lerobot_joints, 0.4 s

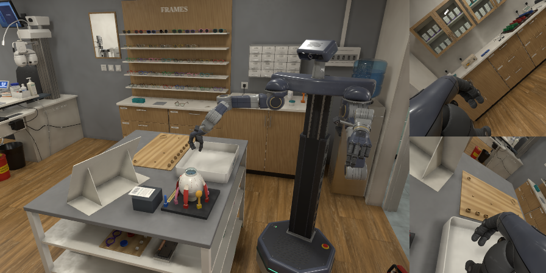R joints 64 85 -89 80 49 -105 107, 476 -500 1047, -3 -1 -100, -10 -99 1, 32, tips 15 23 124, 24 71 125, 6 71 125, -10 40 66, -21 39 60. L joints 24 36 -9 130 13 -104 4, 476 266 1171, 39 1 -92, -92 -10 -39, 39, tips 15 -20 124, 24 -74 125, 6 -73 125, -10 -40 66, -22 -39 59. Torso joints 659. Base. Camera 1598 343 1688, -76 -53 -38, -57 82 -2
{"right_j1.pos": 63.9, "right_j2.pos": 84.5, "right_j3.pos": -88.6, "right_j4.pos": 80.4, "right_j5.pos": 49.1, "right_j6.pos": -104.9, "right_j7.pos": 107.0, "right_grip.pos": 34, "right_thumb_x.pos": 15.0, "right_thumb_y.pos": 23.2, "right_thumb_z.pos": 124.1, "right_index_x.pos": 23.6, "right_index_y.pos": 70.5, "right_index_z.pos": 125.3, "right_middle_x.pos": 6.4, "right_middle_y.pos": 70.6, "right_middle_z.pos": 125.3, "right_ring_x.pos": -9.7, "right_ring_y.pos": 40.2, "right_ring_z.pos": 65.8, "right_little_x.pos": -21.1, "right_little_y.pos": 39.5, "right_little_z.pos": 59.5, "left_j1.pos": 23.5, "left_j2.pos": 35.7, "left_j3.pos": -8.7, "left_j4.pos": 129.7, "left_j5.pos": 13.1, "left_j6.pos": -104.4, "left_j7.pos": 3.6, "left_grip.pos": 40, "left_thumb_x.pos": 14.8, "left_thumb_y.pos": -19.8, "left_thumb_z.pos": 124.4, "left_index_x.pos": 24.3, "left_index_y.pos": -73.5, "left_index_z.pos": 125.5, "left_middle_x.pos": 6.4, "left_middle_y.pos": -73.4, "left_middle_z.pos": 125.3, "left_ring_x.pos": -10.0, "left_ring_y.pos": -40.4, "left_ring_z.pos": 66.2, "left_little_x.pos": -21.7, "left_little_y.pos": -38.8, "left_little_z.pos": 59.5, "t1.pos": 659.1, "forward.pos": 0.0, "left.pos": 0.0, "turn_left.pos": 0.0}

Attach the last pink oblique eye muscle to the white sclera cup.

{"done": true}
